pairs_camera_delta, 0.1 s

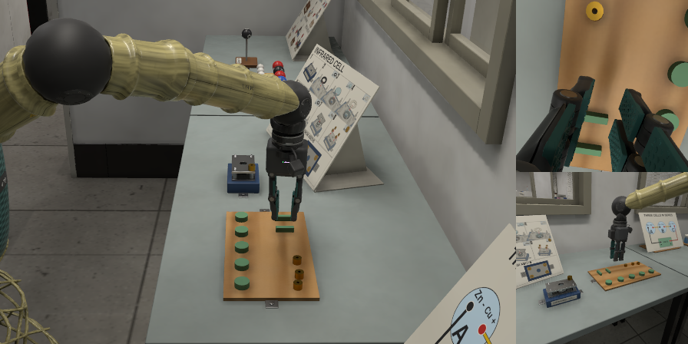R 56 74 1332, -2 90 44, -100 -6 8, 26. Camera 728, 2 -90 -43

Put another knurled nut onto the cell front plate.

position x=+12 y=+26 z=-37 rotation rx=-0.2 ry=-13.5 rz=-6.7
